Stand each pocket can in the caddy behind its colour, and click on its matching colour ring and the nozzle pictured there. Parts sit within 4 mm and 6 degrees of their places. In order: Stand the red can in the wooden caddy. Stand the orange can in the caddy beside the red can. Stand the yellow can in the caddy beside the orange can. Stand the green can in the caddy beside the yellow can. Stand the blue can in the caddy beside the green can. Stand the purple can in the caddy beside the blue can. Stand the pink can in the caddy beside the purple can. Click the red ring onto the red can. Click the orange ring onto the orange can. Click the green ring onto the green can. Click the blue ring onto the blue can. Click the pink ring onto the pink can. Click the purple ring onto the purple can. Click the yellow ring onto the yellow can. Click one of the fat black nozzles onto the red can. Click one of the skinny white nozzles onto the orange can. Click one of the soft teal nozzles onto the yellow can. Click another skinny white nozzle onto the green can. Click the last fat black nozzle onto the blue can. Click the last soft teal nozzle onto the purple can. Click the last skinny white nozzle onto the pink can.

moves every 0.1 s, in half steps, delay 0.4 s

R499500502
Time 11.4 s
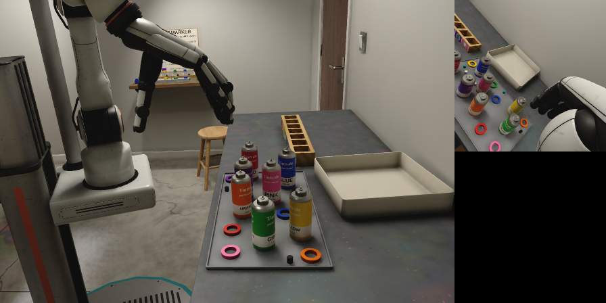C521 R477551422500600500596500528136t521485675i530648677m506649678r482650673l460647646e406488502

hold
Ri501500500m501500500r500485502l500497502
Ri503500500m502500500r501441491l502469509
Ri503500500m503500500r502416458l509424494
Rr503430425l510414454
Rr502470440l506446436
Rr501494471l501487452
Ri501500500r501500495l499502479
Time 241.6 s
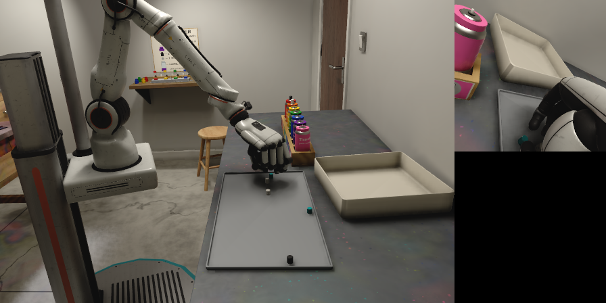C521 R529628518507600495581491442009t524545655i525589657m509562605r486557594l469556584e424491542

R500524500
R500516500
hold
hold
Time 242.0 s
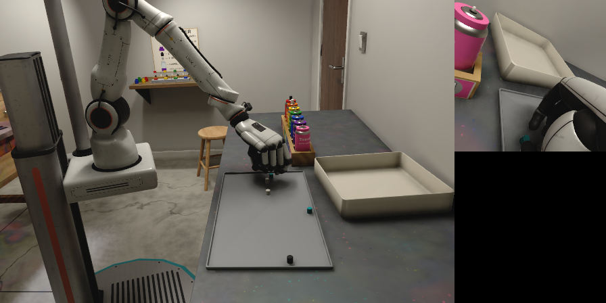C521 R529630519507600495581491442009t524545655i525589657m509562605r486557594l469556584e425492542

R498500499
hold
Rt500502500i500497500
Rt500504500i501495500
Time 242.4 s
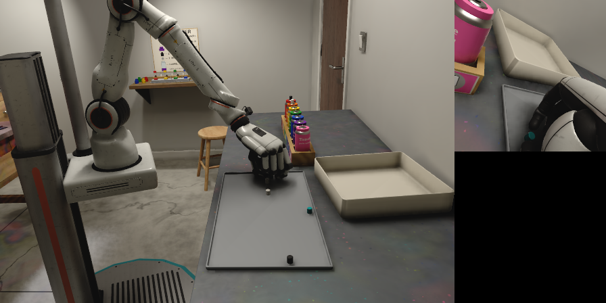C521 R530633519507600495581491442009t524545655i525589657m509562605r486557594l469556584e428493542

R498500499t500504500i501495500
Rt500503500i501494500
R498498499t500503500i500495500
Ri500495500
Rt500499500i500499499
Rt500501498i500497497m500500499r500500499l501500499
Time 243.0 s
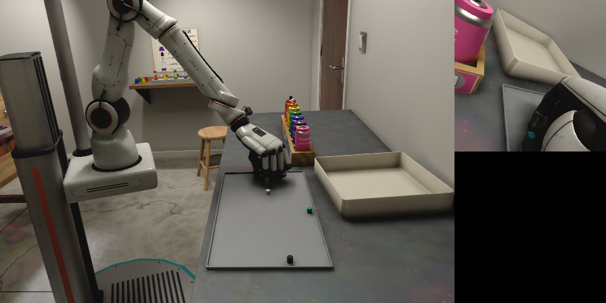C521 R529633518507600495581491442004t524548655i526585657m509562605r486557594l469556584e428493542

Rt501504497i501494496m500499495r500500496l501501496
Rt501507497i501493497
Rm500500495r500500496l501501496
Rt500507498i501494498m500500495r500500496l501501497
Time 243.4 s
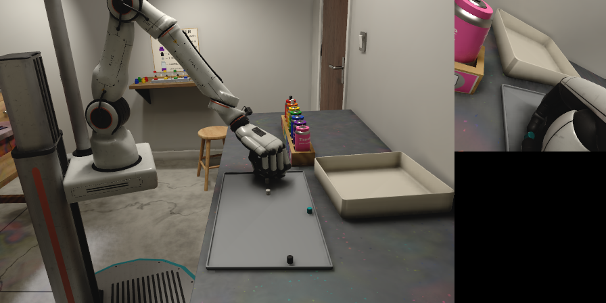C521 R529633518507600495581491442001t524549655i526581658m509562605r486557594l469556584e428493542

Rr500500496l501501497
R499488502i501493497m500500496r500501496l500501497
R500472504t501507497m500500496r500501496l500500497
R502452514m500500496r500501496l500501497
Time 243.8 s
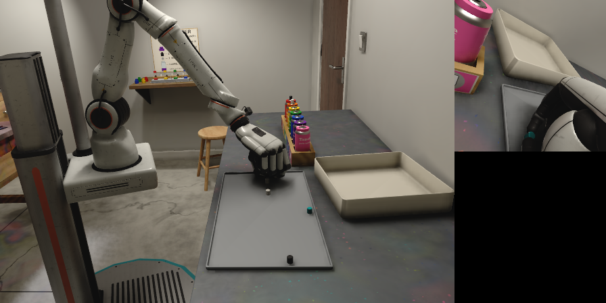C521 R529633518507600495581491442000t525550654i526579656m509561601r486557590l470557581e428493542

R508438528m500501496r499501496l500501497
R515430552500496500500
R523428571499492502500m500502498r499502498l500501498
R528436585501488503500
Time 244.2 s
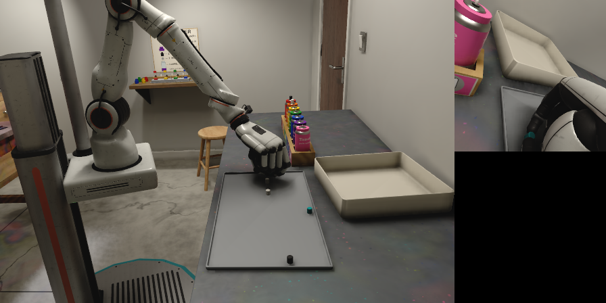C521 R529630519507600495581491442000t524550654i526579656m509561594r486558585l470558576e426492542

R533442593502482501500
R533452593502480501500m500501499r500502499
R535456597502478501500
R536460601502478501500
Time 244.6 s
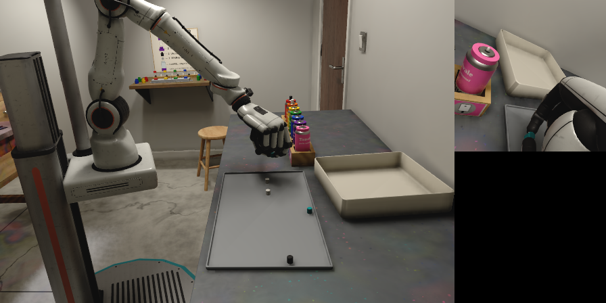C521 R533616529508600495583490445000t524550654i526579656m509563590r486559581l469559573e418490544

R535464603502476501500
R534468601502476501500
R536468601503476499500
R536470601503476499500
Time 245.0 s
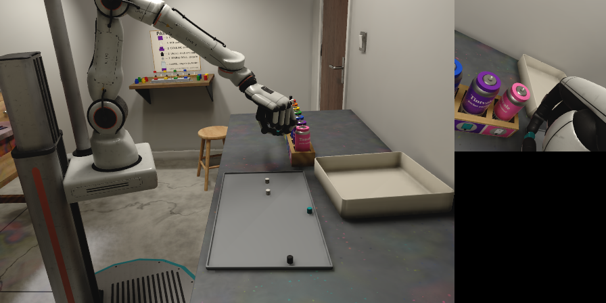C521 R540605549508600496589491456000t524550654i526579656m509564589r486561580l469560572e416489547

R536472601501478498500
R537476602501480498500
R536478601503480499500
R536482601503482499500
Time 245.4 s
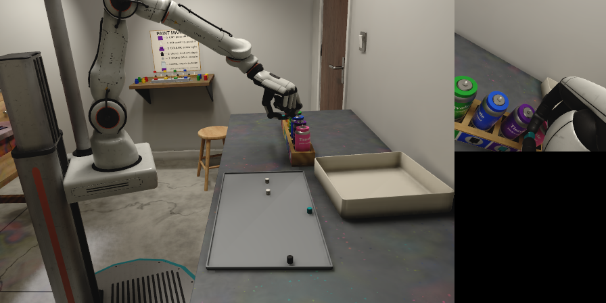C521 R548598571508600497596492472000t524550654i526579656m509564589r486561580l469560572e421491551

R536488601503486499500
R535504594503492499500
R529516583
R517524553
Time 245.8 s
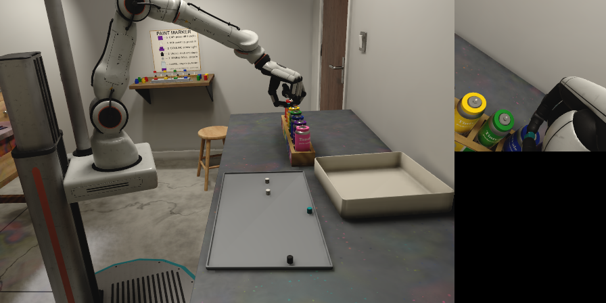C521 R555593591508600497599491486000t524550654i526579656m509564589r486561580l469560572e428494557

R508526524
R503516504
R501506498
hold
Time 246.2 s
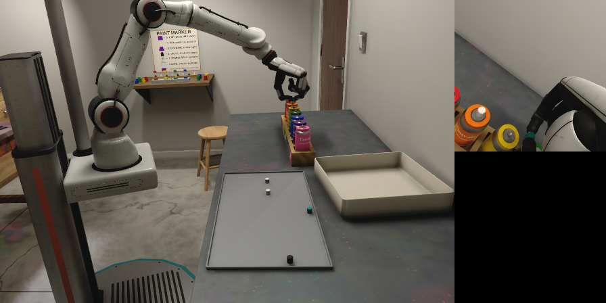C521 R564593614508600498600492494000t524550654i526579656m509564589r486561580l469560572e438500566

hold
hold
hold
hold
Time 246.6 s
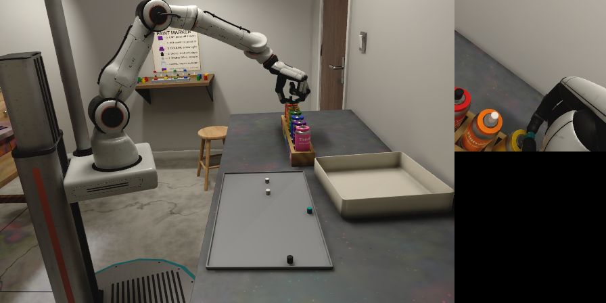C521 R565597618508600499599492494000t524550654i526579656m509564589r486561580l469560572e440502568

R497496496
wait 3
R501500498
R501504498
R501506498
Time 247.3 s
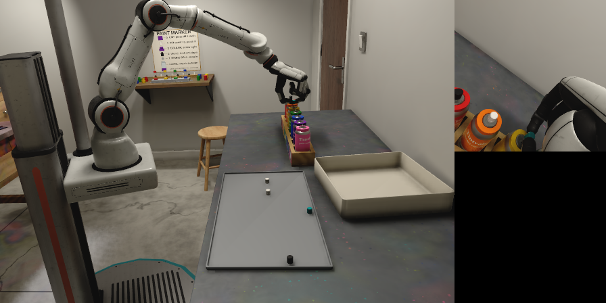C521 R565597617509600499599491494000t524550654i526579656m509564589r486561580l469560572e440502568

R498506499
R498508499
R498508499
R499508497
R497506496
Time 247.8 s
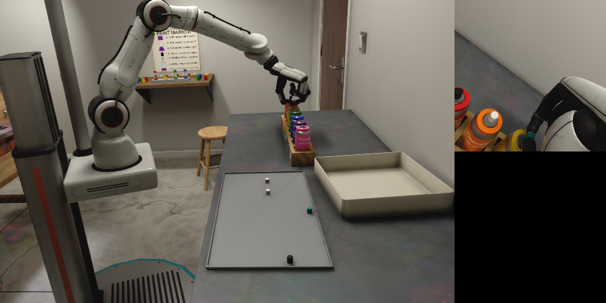C521 R565598617509600499599491494000t524550654i526579656m509564589r486561580l469560572e441502568

hold
hold
hold
R499504497t500504499i500497499
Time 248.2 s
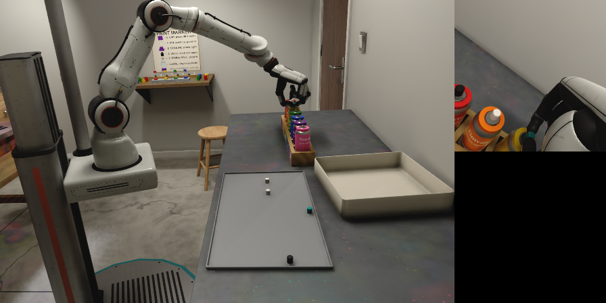C521 R565600618509600499599491494000t524550654i526579656m509564589r486561580l469560572e441503568

Rt501500500i500499500
Rt500499500i500501500
R498502499t500498500i500502500
R496496498t500498500i500502500
R496488498t500497500i500503500
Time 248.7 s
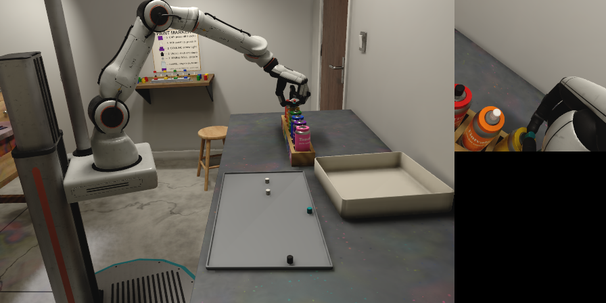C521 R565600618509600499599491494000t524550654i526579656m509564589r486561580l469560572e441503568

R497480496
R496478498t500499500i499504500m500498506r500497504l501497503
R496478498t500501501m500497510r500496505l500498503
R496486498m500497511r500497509l501497508
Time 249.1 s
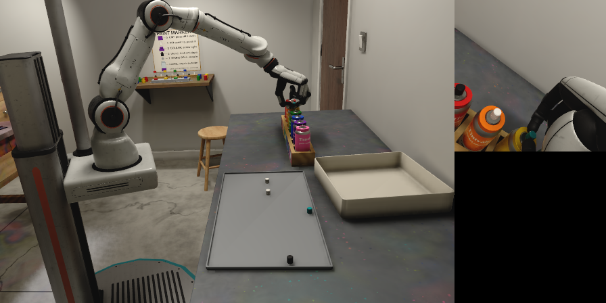C521 R565600618509600499599491494004t525548654i526582657m509564589r486561580l469560572e441503568

R497492496m500500505r500499506l501499504
Rm500500503
Rm500500503r500500503l500500502
Rm500500503r500500503
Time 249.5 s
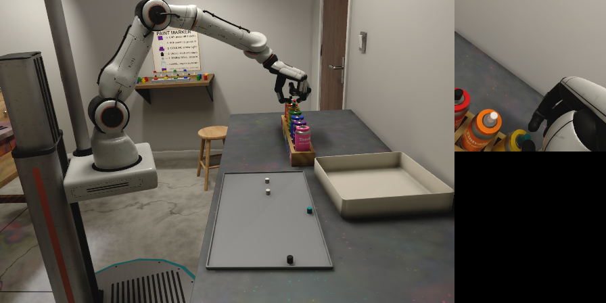C521 R565596618509600499599491494006t525547654i525586657m509561597r486558584l469557575e440502567

Rt500503500i501497500m499501504r500500505l501499505
Rt500505500i501495500
R499500497i501495500
Rt500504500i500495500
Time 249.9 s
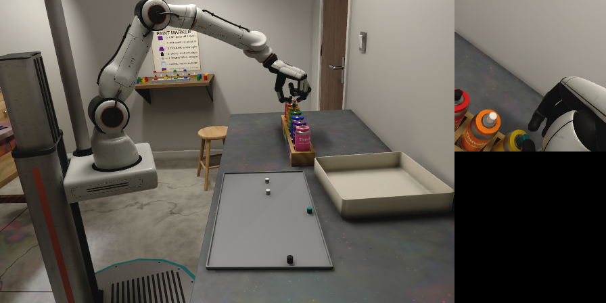C521 R565596617509600499599491494005t525547655i525586657m509561601r486557589l469556579e440502567

Rt500503500i500495500
R498498499t499503500i500494500
Rt500503500i501494500
R498502499t500504499i500499499
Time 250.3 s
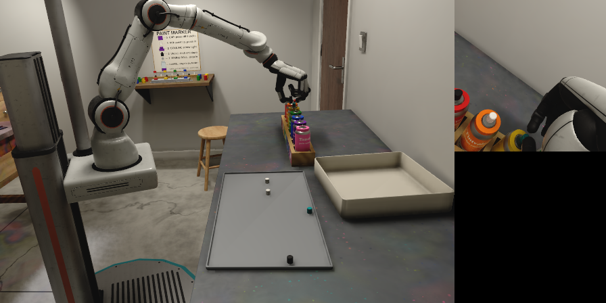C521 R565596617509600499599491494000t525552655i526582657m509562605r486557594l470555584e440502567

R499508497t500504499
R499518497t501503498i501495497r500500499
R496526498m500500498r500500498l500501499
R496536498m500500497r500500497l500501498
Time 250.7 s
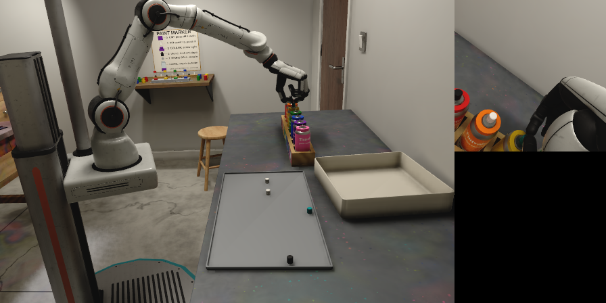C521 R565596617509600499599491494000t524555655i527576658m509561605r486557594l470555584e440502567

R495544497t500500501r500500497
R495548497m500500498l500500498
R493550497
R493550497
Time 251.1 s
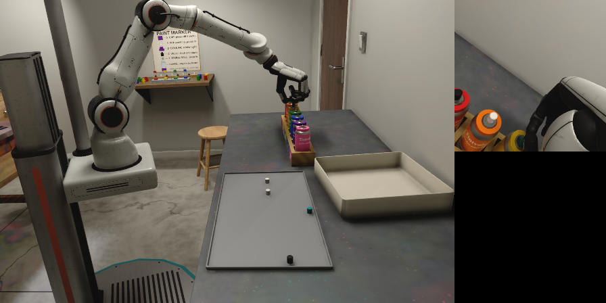C521 R565597617510600500599490494000t525558652i527576655m509562604r486557593l470556584e440502568

hold
hold
R492534498t500499503i500496501l501500500
R492518498t500494503i499503501m500500501r500500501l501500501
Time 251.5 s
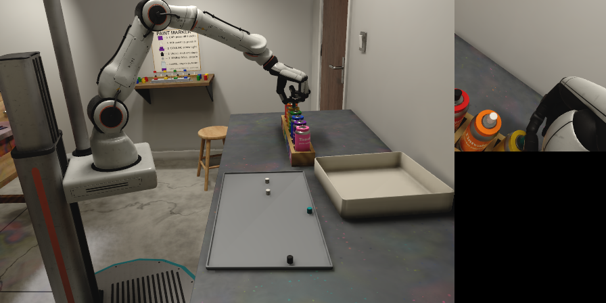C521 R566598617510599501599490494000t525558651i527576654m509562602r486557590l469556581e441502568

R495506497t500489504i498510502m500500503r500500503l500500502
R495494496t500487504i498512502l500500503
R494478490t500486505m500500503r500500502
R488470479t499489503
R480468448t500497500
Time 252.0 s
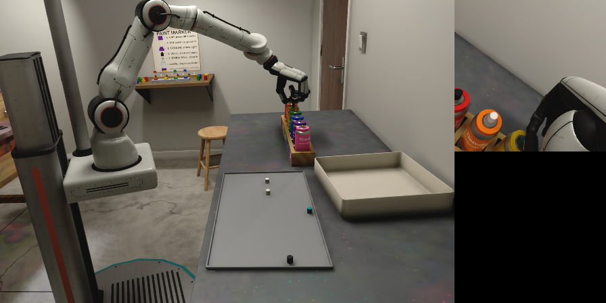C521 R565598617509600500599491494000t525558651i527577655m509562602r486557591l470556582e440502568

R469478421t500501500
R464492400500506500500
R462506395500514500500t500502500
R462516395500518500500
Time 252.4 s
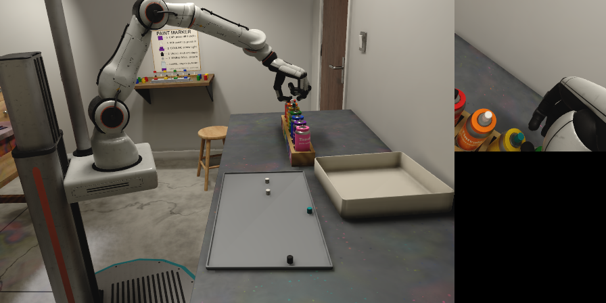C521 R564593614509600499599491494011t524542655i525588657m509562606r486557594l470556584e438501566

R462520395499520502500
R462522395499522502500
R461524397499524502500
R461526397497526501500
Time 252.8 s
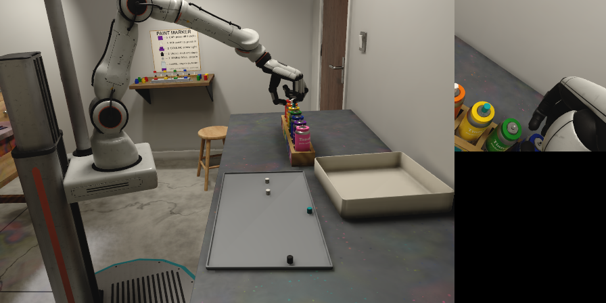C521 R556593593509600499599491488009t524545655i525588657m509562606r486557594l470556584e428494557

R463528398497526501500
R464528400497526501500
R462530400497526501500
R462532395497526501500
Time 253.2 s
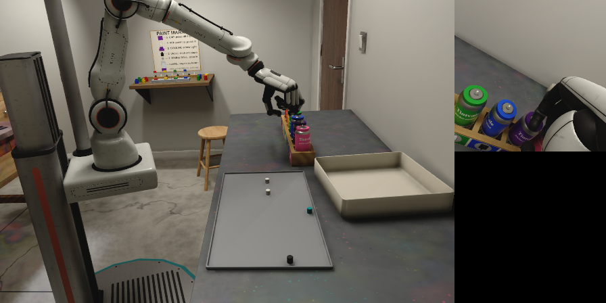C521 R548598571509600499595491472009t524545655i525588657m509562606r486557594l470556584e420491551

R464536396497524501500
R464536399497522501500
R464540400497520501500
R465544403497518501500
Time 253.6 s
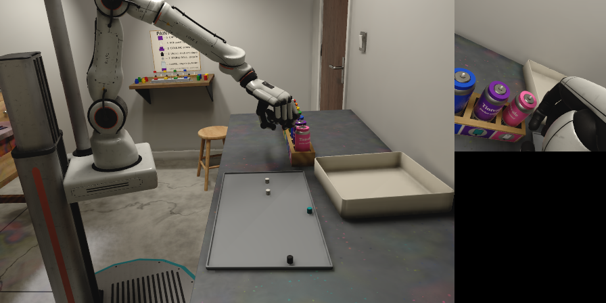C521 R539604549508600497588491454009t524545655i525588657m509562606r486557594l470556584e416489547

R466548408498516499500
R469554416498510499500
R475556428
R485548457
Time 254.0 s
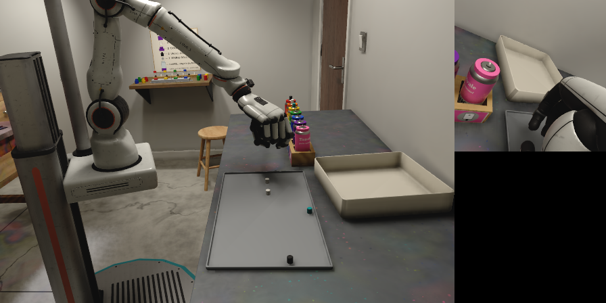C521 R532611530507600496581492443009t524545655i525588657m509562606r486557594l470556584e414489545

R493536479
R498518495
R501506498
R500500500
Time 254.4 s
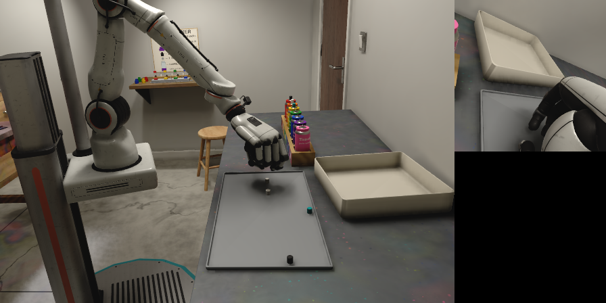C521 R526623513507600496577492437009t524545655i525588657m509562606r486557594l470556584e418490541

hold
R500500500
R500508500
R501516498
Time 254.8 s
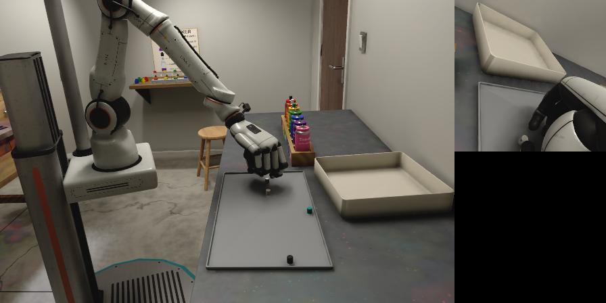C521 R525628510507600495577491437009t524545655i525588657m509562606r486557594l470556584e422491540

R501518498
R502514501
R500512500
R500510500
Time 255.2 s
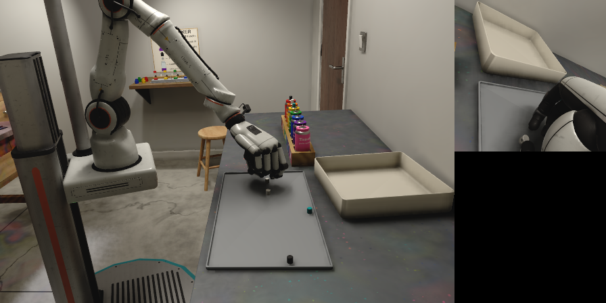C521 R525629510507600495577491437009t524545655i525588657m509562606r486557594l470556584e423491540

hold
R498502499
hold
hold
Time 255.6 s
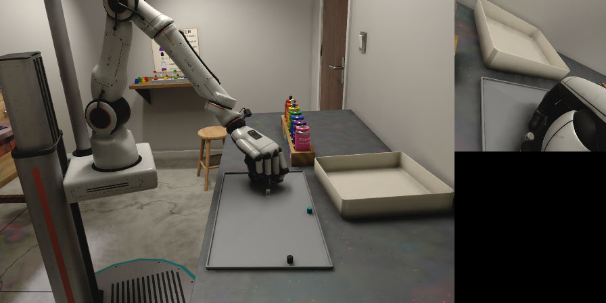C521 R525633510507600495577491437009t524545655i525588657m509562606r486557594l470556584e426492540

R497500501t500501500i500497500
Rt500504500i500495500
Ri501495500
Rt500503501i501494500
Rt500503501i501494500
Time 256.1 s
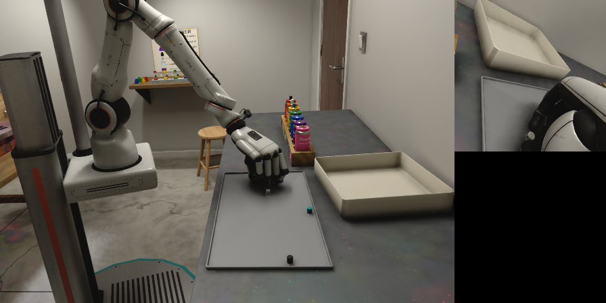C521 R525633510507600495577491437008t524545654i525588657m509562606r486557594l470556584e427492540

Ri500495500
Rt500500499i500499498
Rt500502498i500496497m500500497r500500498l501500498
Rt501505497i501494496m500499495r500500496l501500496
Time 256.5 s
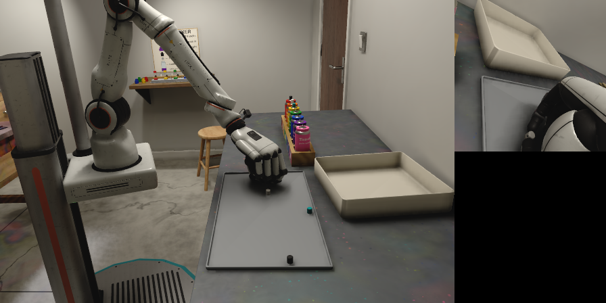C521 R525633510507600495577491437001t524549654i526582657m509562606r486557594l470556584e427492540

Rt501506497i501494497r500500496
Rt501507497i501493497m500500495r500500496l501501496
R499496502m500500495r500500496l501501496
R499486502t501507498r500500496
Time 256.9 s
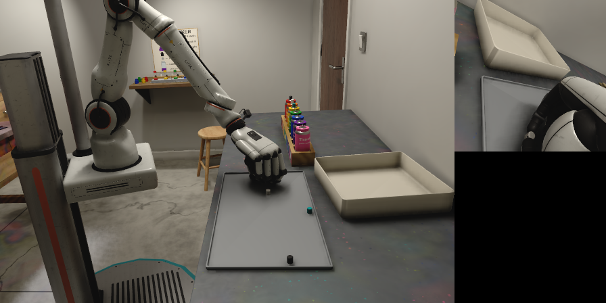C521 R525633510507600495577491437000t524549654i526580656m509562604r486557592l470556583e427492540

R500474504m500500496r500501496l500501497
R506460516m500500496r500501496l500501497
R512448530
R520438552500496500500m500501496r499501497l500501497
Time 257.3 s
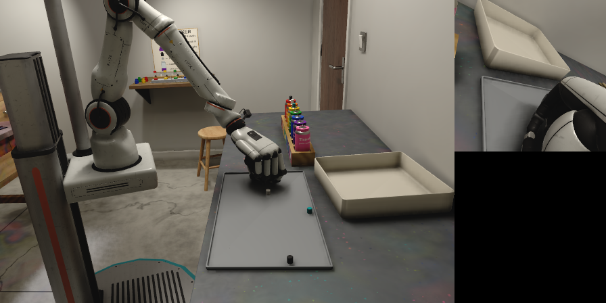C521 R525633510507600495577491437000t524550654i526579656m509561597r486557587l470557578e426492540

R525440568499490502500
R533442580499486502500
R534448585502482501500m500502498r500502498l500501499
R535452588502478501500
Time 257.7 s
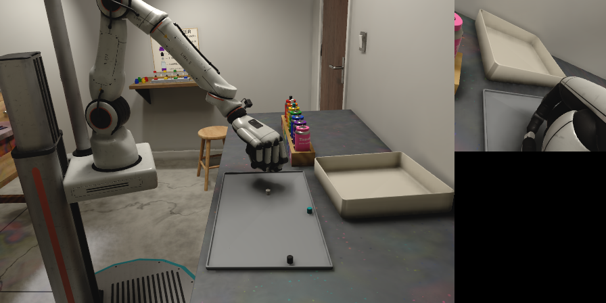C521 R527625513507600494577491437000t524550654i526579656m509561593r487558583l470558575e421491542

R536456586502476501500
R539458590502474501500r499502499
R538462592502472501500
R538464592503472499500
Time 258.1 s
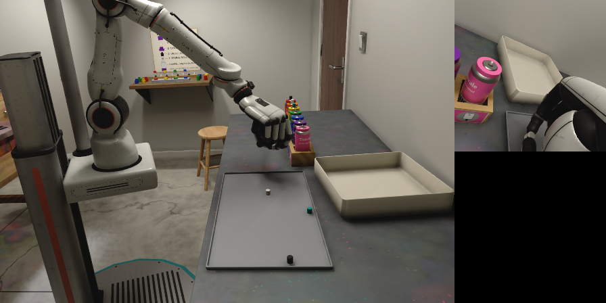C521 R534611532508600494584491446000t524550654i526579656m509564590r486559580l469559573e416489545

R539466590503474499500
R540468592503474499500
R539468594503474499500
R538472592503476499500
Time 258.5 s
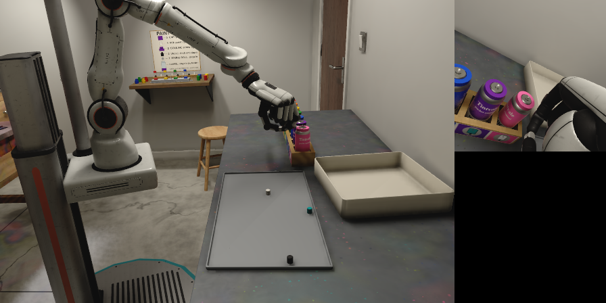C521 R542604549508600495592491461000t524550654i526579656m509564589r486561579l469560572e417490547

R540472592503478499500
R539478594503482499500
R539486594503484499500
R535500584
